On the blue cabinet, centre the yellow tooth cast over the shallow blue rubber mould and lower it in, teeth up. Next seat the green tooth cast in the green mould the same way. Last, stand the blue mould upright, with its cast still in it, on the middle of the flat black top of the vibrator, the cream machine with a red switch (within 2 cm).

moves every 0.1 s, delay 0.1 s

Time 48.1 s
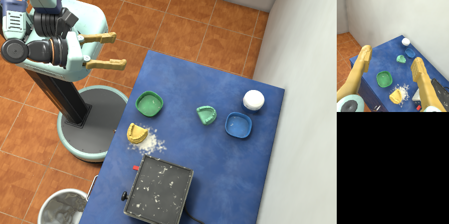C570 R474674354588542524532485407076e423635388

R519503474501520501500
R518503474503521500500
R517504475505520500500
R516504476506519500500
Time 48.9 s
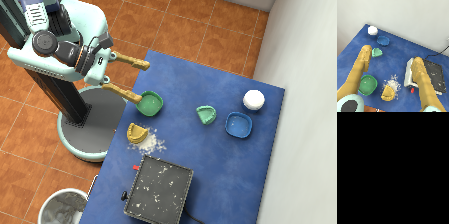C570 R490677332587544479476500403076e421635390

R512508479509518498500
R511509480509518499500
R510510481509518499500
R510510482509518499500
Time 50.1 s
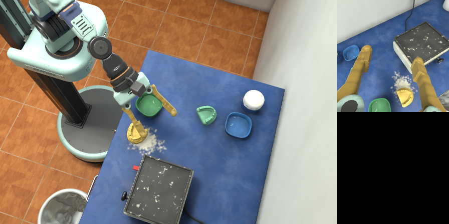C570 R497694314553560440416529454076e432636379

R491522500506518503500
R490522502506518504500
R489522504505519504500
R489523505504519505500
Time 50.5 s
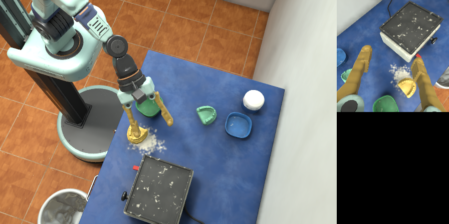C570 R493704314533567434406527481076e438637377

R488522506503518506500
R487522507502518507500
R486523508501518508500
R486523509500517508500
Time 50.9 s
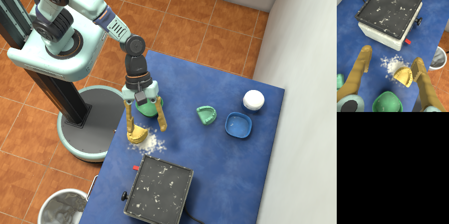C570 R488713317507571430402518508076e446641376

R486522510499516509500
R486522510499516509500
R487519509498513508500
R489516507498510507500
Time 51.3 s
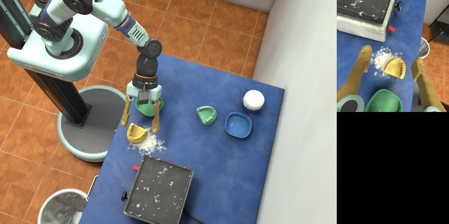C570 R482722321483568429405506529076e456648375

R491512506499507506500
R493509505499505505500
R496505503499503503500
R499502501
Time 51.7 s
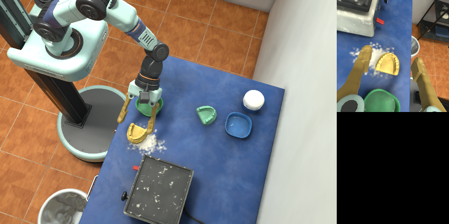C570 R479726323473565430407500537076e460651375

hold
hold
R501507498
R501514498
R501518498500501500500
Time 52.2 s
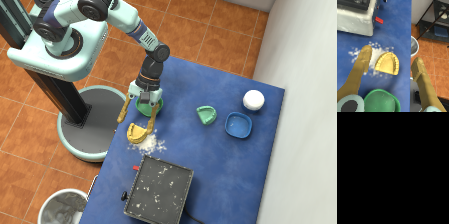C570 R479729323472565430407500537076e463654375

R501519499
R500516500
R500511500
R500505500
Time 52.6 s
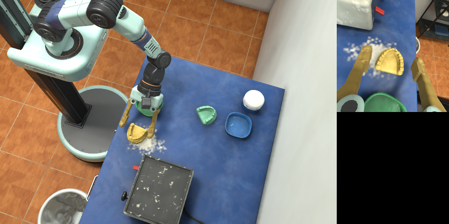C570 R479735323471565430408500538076e465657374

hold
hold
R500500500501500500466
hold
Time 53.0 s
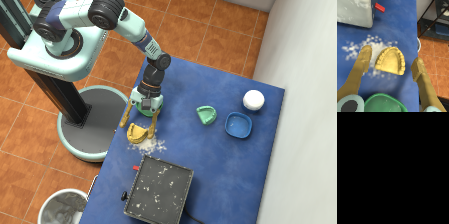C570 R479736323471566430407500538076e466658373

hold
hold
hold
hold
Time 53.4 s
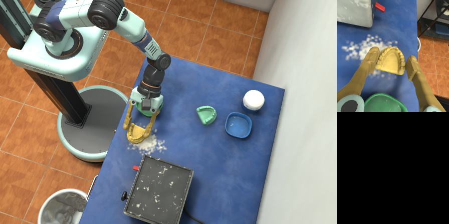C570 R479736323471566430408500538051e466658373

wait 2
R501494500499499499500
R502488500499497498500
R508485501500493497500
R515485501500489496500
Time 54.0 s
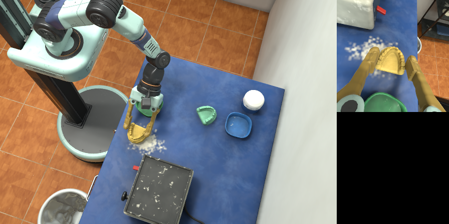C570 R480733323475566429406502535051e463655374

R521487501500485495500
R525489501500483495500
R528491502501482495500
R529493502501482494500
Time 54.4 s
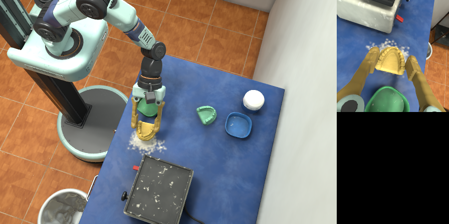C570 R490728323496567426401508513051e459650376

R528495502501481495500
R528496502502481495500
R528496503502481496500
R528496503502481496500
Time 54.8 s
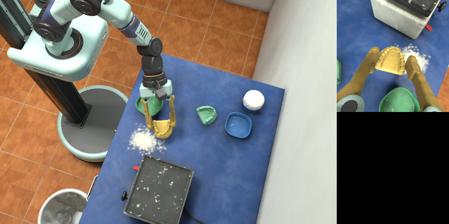C570 R500726324517568429402514490051e457648376

R529496503502481497500
R529497502502481497500
R528498503502481497500
R528498503501481498500
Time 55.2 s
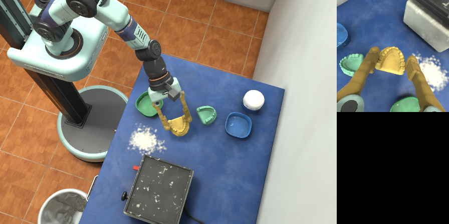C570 R514725326541569441410520461051e456648373

R528498503501481499500
R529498503500481499500
R529499503499481500500
R529499503499481501500
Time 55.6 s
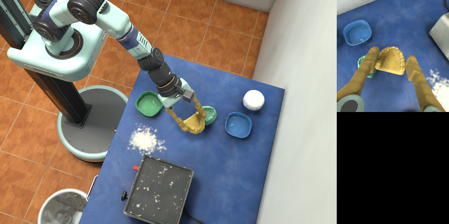C570 R524725327555569453423521440051e457650371

R529499503498481501500
R530499503497481501500
R531499502495481501500
R531500502494482501500
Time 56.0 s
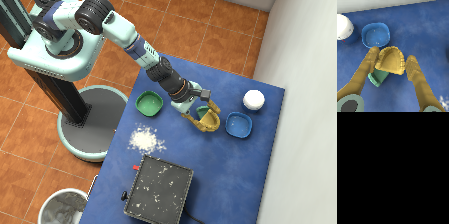C570 R538725329566569470445517418051e462657366

R532501502493483501500
R532502503492484501500
R530503502492486500500
R525503502493489499500
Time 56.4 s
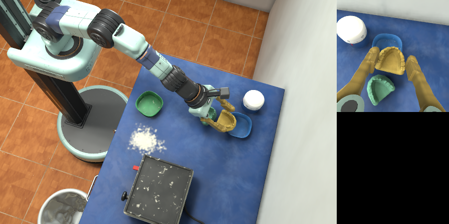C570 R550726330570568479466506406051e468668364

R518503501495492498500
R512502501496495498500
R506501501
hold
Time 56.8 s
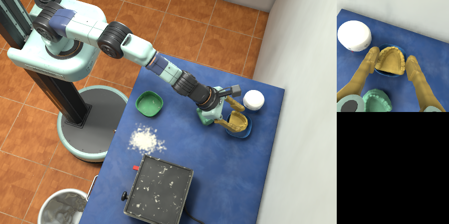C570 R557728331573566482476500403051e470675363

R501499500
hold
hold
R501502499
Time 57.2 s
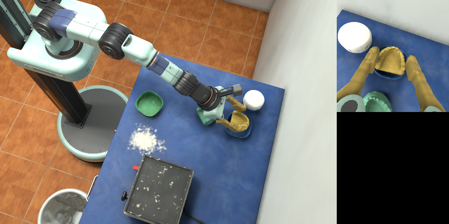C570 R557728331573566482476500403051e470675363

R503505498
R503509497
R502512498
R501511499
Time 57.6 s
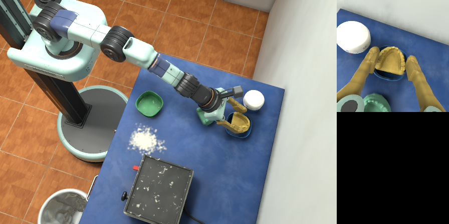C570 R558731330573566482476500403051e471680363

R500509500
R499508500
R500506500500500500510
R500503500500500500508
